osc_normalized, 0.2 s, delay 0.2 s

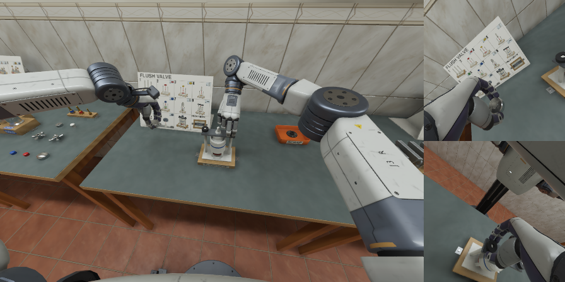R 562 -50 177, -1 1 -100, -99 15 1, 26, tips 16 25 125, 24 65 125, 6 66 125, -10 40 66, -21 39 59. L 567 256 202, 0 0 -100, -100 8 0, 34, tips 15 -22 124, 24 -70 126, 6 -72 126, -10 -43 56, -22 -42 51. Base. Head 3 45. Camera 132 4 542, 71 4 -70, 6 -100 0

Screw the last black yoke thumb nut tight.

[0.000, 0.000, 0.000, 0.000, 0.000, 0.000, 0.55, 0.000, 0.000, 0.000, 0.001, 0.018, 0.001, 0.000, -0.017, 0.000, 0.000, 0.000, 0.000, 0.000, 0.000, 0.000, 0.000, 0.000, 0.000, 0.000, 0.000, 0.000, 0.61, 0.000, 0.000, 0.000, 0.000, 0.000, 0.000, 0.000, 0.000, 0.000, 0.000, 0.000, 0.000, 0.000, 0.000, 0.000, 0.000, 0.000, 0.000, 0.000, 0.000]
